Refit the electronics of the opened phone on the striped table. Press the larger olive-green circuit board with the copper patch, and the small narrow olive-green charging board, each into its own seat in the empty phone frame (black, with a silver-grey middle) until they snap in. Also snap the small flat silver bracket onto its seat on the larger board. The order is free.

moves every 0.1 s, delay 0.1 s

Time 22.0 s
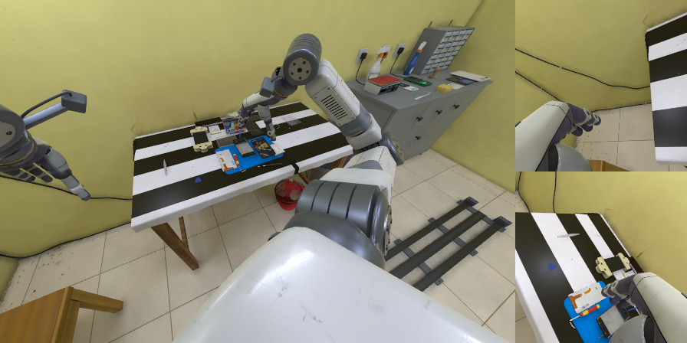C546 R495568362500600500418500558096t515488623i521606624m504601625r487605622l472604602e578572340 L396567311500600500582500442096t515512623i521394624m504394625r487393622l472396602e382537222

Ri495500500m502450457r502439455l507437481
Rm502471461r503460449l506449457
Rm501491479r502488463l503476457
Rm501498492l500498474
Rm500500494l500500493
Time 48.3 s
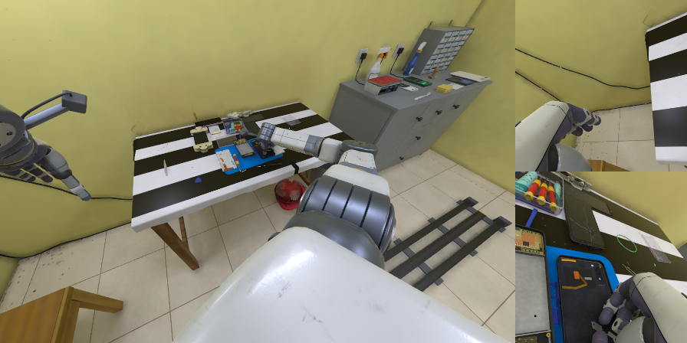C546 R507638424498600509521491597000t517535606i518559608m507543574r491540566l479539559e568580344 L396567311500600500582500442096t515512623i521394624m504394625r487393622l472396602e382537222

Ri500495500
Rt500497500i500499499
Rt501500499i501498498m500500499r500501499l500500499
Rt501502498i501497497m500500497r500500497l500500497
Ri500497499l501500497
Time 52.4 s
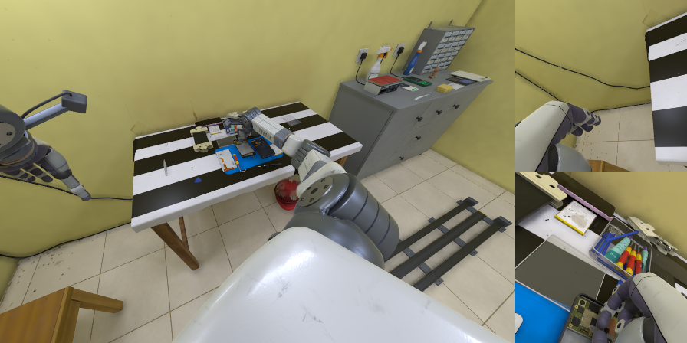C546 R475636439493600496469501595000t517535606i519554609m507545565r490542558l479542552e538587353 L396567311500600500582500442096t515512623i521394624m504394625r487393622l472396602e382537222

Rt500499500m500499505r500500503l500498503
Rm500499507r500500504l501498503
Rm500499506r500499503l500499505
R500499500500499499500i500500499m500500504r500500502
R501496500m500500503r500500502l500500504
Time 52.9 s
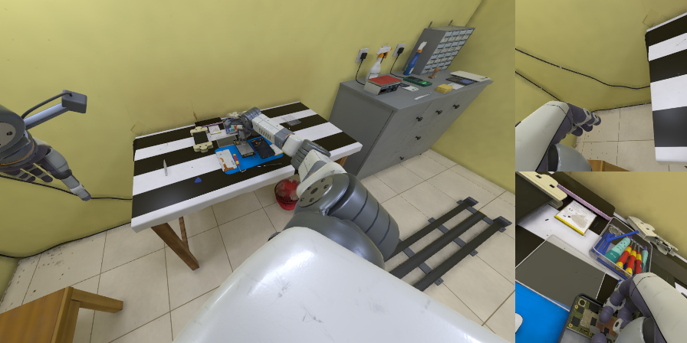C546 R475636439493600496469501595005t517533606i518561609m507544571r490542561l479539555e538587353 L396567311500600500582500442096t515512623i521394624m504394625r487393622l472396602e382537222

R502495500500497498500r500500502l500500502
R502496500501495497500r500500502
R503499500501494496500r500500502l501500501
R503500500501494496500r500500502l501500501
R503500501501495497500
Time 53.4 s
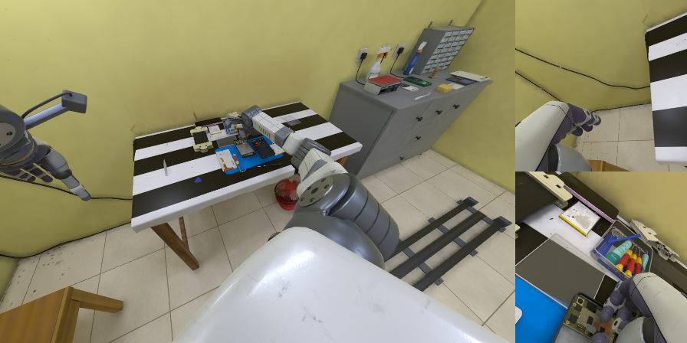C546 R476635439497600497463502593005t517533606i518561608m507544574r490541564l478539559e539586354 L396567311500600500582500442096t515512623i521394624m504394625r487393622l472396602e382537222

Rr500499501
hold
hold
R500502499t500505500i500495500
R500505499
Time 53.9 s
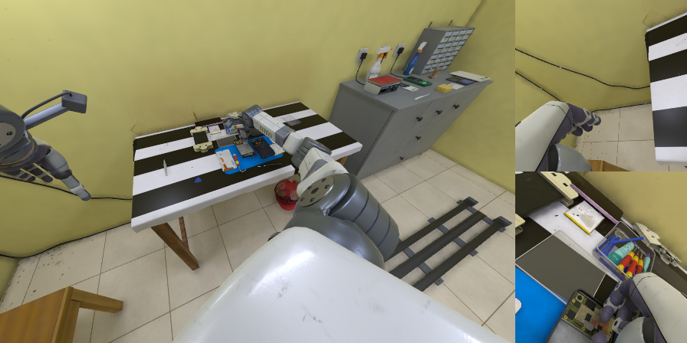C546 R477635439500600497459502591005t517533606i518561608m507544574r490540566l479539560e539586354 L396567311500600500582500442096t515512623i521394624m504394625r487393622l472396602e382537222

R500506499
R500507500i500495500
R500507500i500498500
R500508500t500501500i500501500
R501511499500501499500t500502500
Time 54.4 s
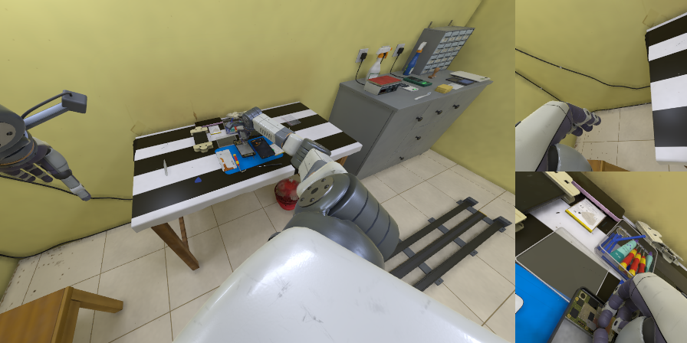C546 R477637440500600498459502591000t517538606i519555608m507544574r490540566l479539560e539587354 L396567311500600500582500442096t515512623i521394624m504394625r487393622l472396602e382537222

R501513499t500503501
R500515499
R500516499t500502502i499502502
hold
R501515499t500502502
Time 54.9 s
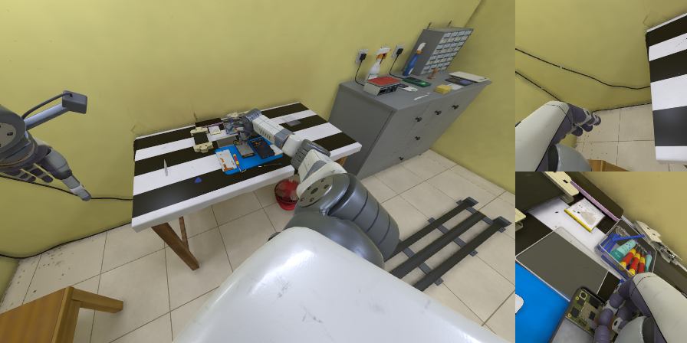C546 R477637440499600499460500591000t517541605i519556606m507544574r490540566l479539560e538587354 L396567311500600501582500442096t515512623i521394624m504394625r487393622l472396602e382537223

R501512500
R501508500t501497501i500501501
R500503500t501501500i500498500m500500499r500500499l500500499
R500500500t501501499m500500498r500500498l500500498
R500499500i500498500
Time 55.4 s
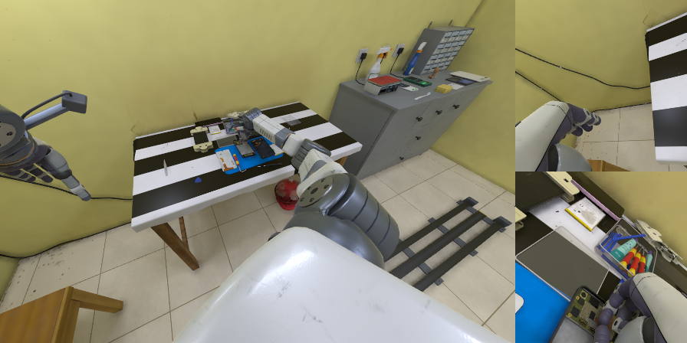C546 R477637439500600498460502591000t517541605i519556606m507544574r490540565l479539559e539587353 L396567311500600500582500442096t515512623i521394624m504394625r487393622l472396602e382537222

Rm500500498
Rt500501500i500498500r500500499l500500499
Rt500502499i500498499
Rt499501502i500497502m499500503r500500502l500500502
Rt500501502i500497501
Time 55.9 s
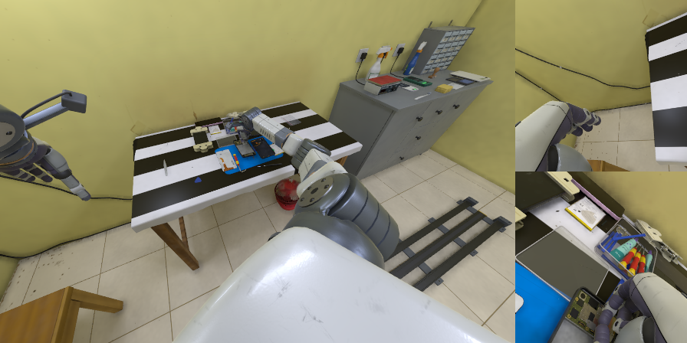C546 R477637439500600498460502591000t518542605i519555607m507544571r490540563l478539557e539587353 L396567311500600500582500442096t515512623i521394624m504394625r487393622l472396602e382537222

R500494499t499484502i498513501m500500502
R501483498t499475501i497523499m500500501
R504473493
R509469484t499487500
R514470473501500500500t499495499e541481497
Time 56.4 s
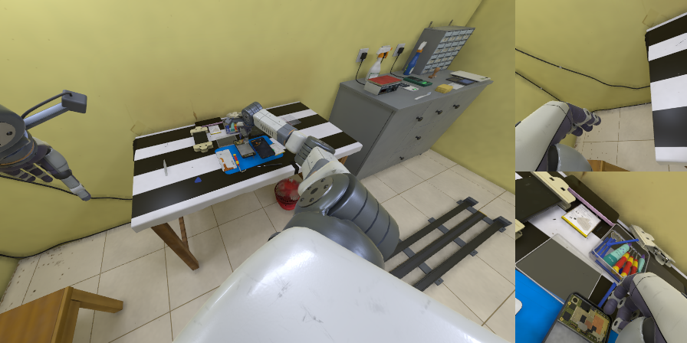C546 R478629437500600498460502591025t516519607i516575607m506544574r490540566l478539560e541585354 L396567311500600500582500442096t515512623i521394624m504394625r487393622l472396602e383537222

R518472465
R519476461t500499499
R518479463500500500500
R516480468501500500500e539433495
R512484474e522405501 Le500500500
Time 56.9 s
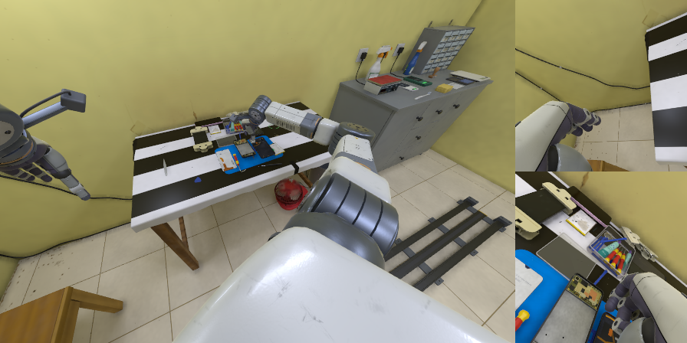C546 R487616420501600500460500592029t516517607i516577607m506544574r490540566l478539560e563571351 L396566311500600500582500442096t515512623i521394624m504394625r487393622l472396602e382537222

R506488478e503404502
R504493484e496436499
R503496493
hold
hold
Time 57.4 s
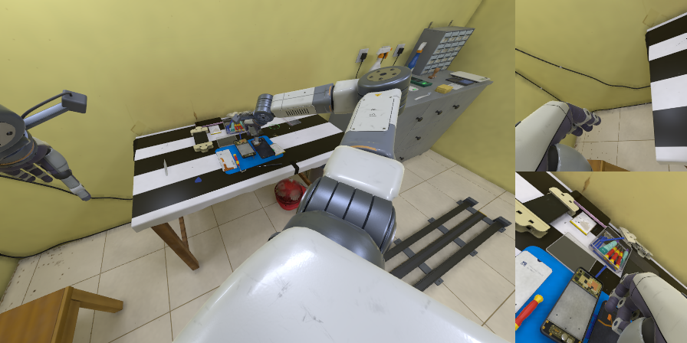C546 R490612413500600501460500592029t516517607i516577607m506544574r490540566l478539560e568536351 L396567311500600500582500442096t515512623i521394624m504394625r487393622l472396602e383537222

hold
R500500500
hold
hold
hold
